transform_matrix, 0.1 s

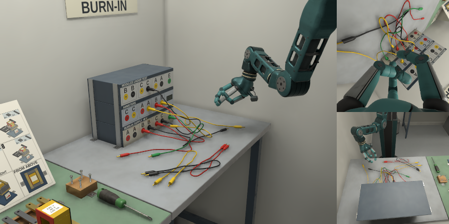R 475 -148 996, 60 48 -64, 51 40 77, 29, tips 0 30 106, 17 10 153, -17 10 153. Base. Camera -129 1079 1441, 55 -77 -34, -82 -58 -1
matrix: -0.621 0.505 0.599 0.475 0.784 0.396 0.479 -0.148 0.005 0.767 -0.642 0.996; gripper: 0.029; thumb: 0.000 0.030 0.106; index: 0.017 0.010 0.153; middle: -0.017 0.010 0.153
base: 0.000 0.000 0.000

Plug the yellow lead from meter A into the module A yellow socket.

matrix: -0.586 0.546 0.598 0.476 0.810 0.390 0.438 -0.140 0.006 0.741 -0.671 0.989
